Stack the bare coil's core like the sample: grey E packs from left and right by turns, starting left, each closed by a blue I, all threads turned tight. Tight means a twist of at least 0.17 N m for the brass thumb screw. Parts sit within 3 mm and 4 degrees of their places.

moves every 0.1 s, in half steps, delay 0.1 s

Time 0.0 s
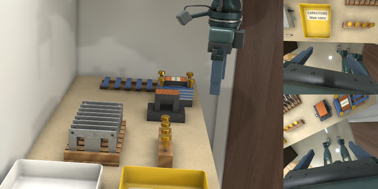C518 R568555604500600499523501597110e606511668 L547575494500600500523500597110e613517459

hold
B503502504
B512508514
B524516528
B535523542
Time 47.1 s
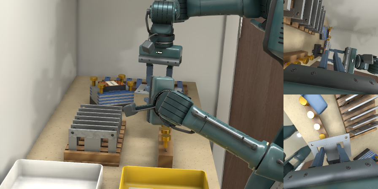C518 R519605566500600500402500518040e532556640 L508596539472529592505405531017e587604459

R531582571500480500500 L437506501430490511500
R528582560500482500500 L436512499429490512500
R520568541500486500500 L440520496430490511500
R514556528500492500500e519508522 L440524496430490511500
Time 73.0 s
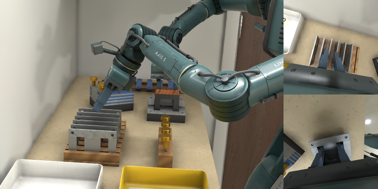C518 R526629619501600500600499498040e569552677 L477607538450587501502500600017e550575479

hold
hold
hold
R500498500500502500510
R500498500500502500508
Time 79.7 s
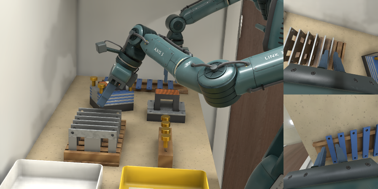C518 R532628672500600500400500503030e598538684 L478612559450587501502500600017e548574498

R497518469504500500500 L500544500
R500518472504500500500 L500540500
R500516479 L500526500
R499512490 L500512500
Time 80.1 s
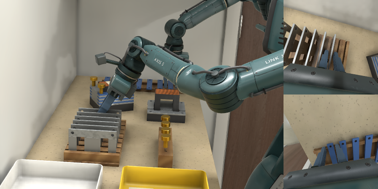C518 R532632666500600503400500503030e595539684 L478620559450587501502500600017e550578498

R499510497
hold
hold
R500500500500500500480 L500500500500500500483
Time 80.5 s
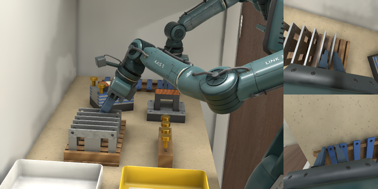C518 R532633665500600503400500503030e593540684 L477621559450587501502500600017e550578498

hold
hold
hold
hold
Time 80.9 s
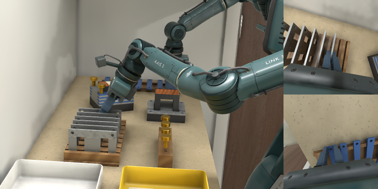C518 R532633665500600503400500503020e593540684 L477621559450587501502500600005e550578498

hold
R500492500 L500492500
R500484500 L502482501
R498470495500504500500 L503464499504500500500
R496460482502510501500 L504452500509502500500e492486477
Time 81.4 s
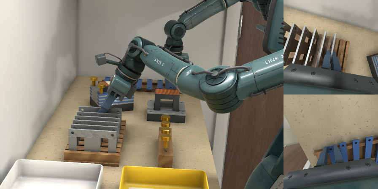C518 R532631665500600503400500503020e594540684 L478619559451587501502500600005e550578498

R489454462502522501500 L512442500522502498500
R484454443500536500500 L518440501532504495500
R477460418500550500500 L522448498542506494500
R474466400499558502500 L529456498548506493500
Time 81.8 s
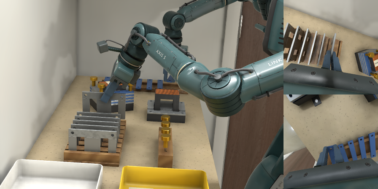C518 R529622656500600503403500524020e594540684 L481607559453586519505481598005e549577491

R472472387499566502500 L533466494553506491500
R468474381499572502500 L538472494555508492500
R468476381499572502500e407530470 L543482490555508492500
R468478381497572501500e403522461 L546488487553506491500
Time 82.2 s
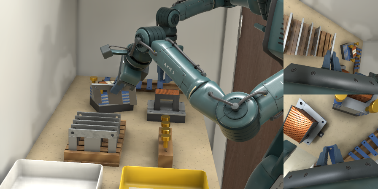C518 R523615631501600503426499567020e579546681 L488600558460574553507445583005e556586479

R468478381497574501500 L547492485553506491500
R470478382499572502500 L547492485555506492500
R472486390499566502500 L548492484554506494500
R475498403497560501500 L548492484552508493500
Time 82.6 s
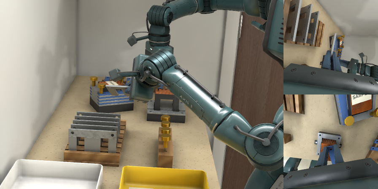C518 R516611606501600502469499595020e558551671 L498598555467549581506416554005e570598470

R481516425497548501500 L547490483553508491500
R487530446499534502500 L547488483553506491500
R493540468499520502500 L542490482548506493500
R496542486 L537492484540506495500
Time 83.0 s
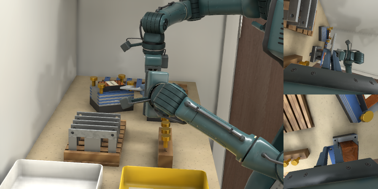C518 R512615591500600501500499600020e546556659 L509596551474516595502402518005e586608468

R499534497 L524494490527504497500
R500522500 L515496494518502496500
hold
L503498499
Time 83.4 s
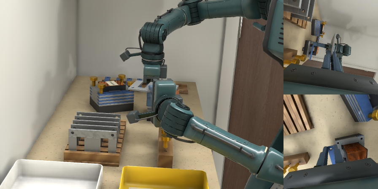C518 R512622590500600500502500600020e545559658 L513595548476500597500400499005e595613470

hold
R500500500500502500500
L502500501502500501500
hold
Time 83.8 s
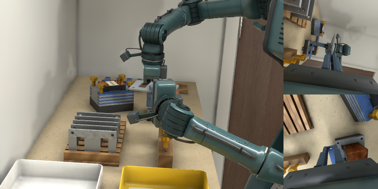C518 R512622590500600500503500600020e545559658 L513595548476500597500400500005e595613470

hold
R501502507 L500498500
R501508514
R502516524
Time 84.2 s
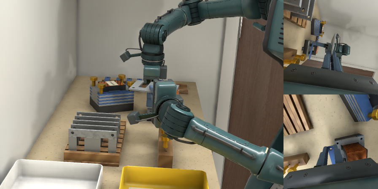C518 R512622592500600500503500600020e546559659 L513595548476499597500400499005e595613471

R502522529500498500500
R503520527
R502516517e508494509
R501510510
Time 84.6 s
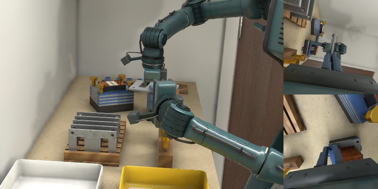C518 R513627597500600500502500600020e549559662 L513595548476499597500400499005e595613471

R500506504
R501502503
R501500503
hold
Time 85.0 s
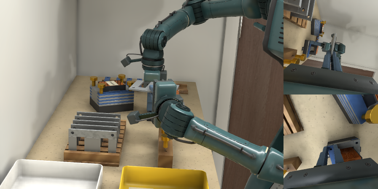C518 R513628598500600500502500600020e549559662 L513595548476499597500400499005e596613471

hold
R500500500500500500510
R500500500500500500505
hold
hold
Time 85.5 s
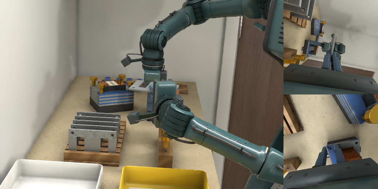C518 R513628598500600500502500600024e549559662 L513595548476499597500400499005e596613471

R500498500
R500490500
R500480500
R498460499
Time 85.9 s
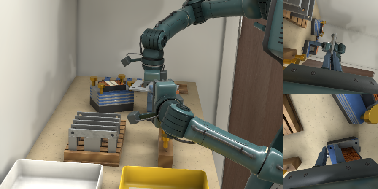C518 R513627598500600500502500600025e549559662 L513595548476499597500400499005e596613471

R496440500
R495424502
R497416498500498500500
R497420485500490500500
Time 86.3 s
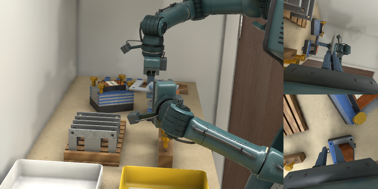C518 R512615598500600500502500600025e549555663 L513595548476499597500400499005e596613471

R497428469501476498500
R500438443501454498500
R502450419500434500526e446478442
R504460399500418500500e437482421
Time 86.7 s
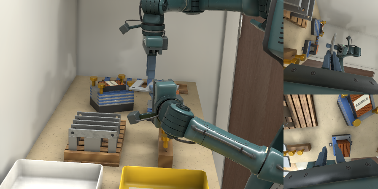C518 R512599591500600500483500599025e544551659 L513595548476499597500400499005e596613471

R504466387500410500500e438490410
R505470386500408500500e443488401
R506474388500410500500 Le498496495
R506486409500424500500
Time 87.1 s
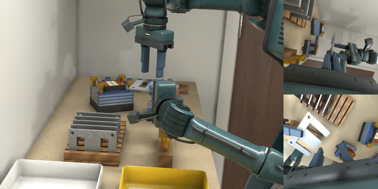C518 R512591568500600501427500569051e531547640 L513595548476499597500400499005e595613471

R504494429498442499500
R503504458498464499500
R500508479500482500500
R499506493
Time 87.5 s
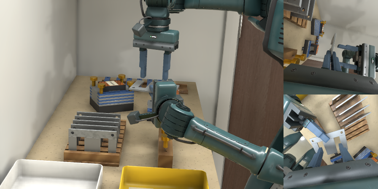C518 R513589553501600501405500531051e526546626 L513595548476499597500400499005e595612470

hold
hold
R500506500
R501512498500498500500
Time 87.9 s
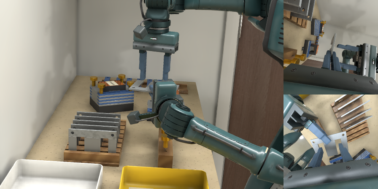C518 R513590552500600501404500528051e526546624 L513595548476499597500400499005e595613470

R503520499
R503524499500498500500
R501518498
R501510498
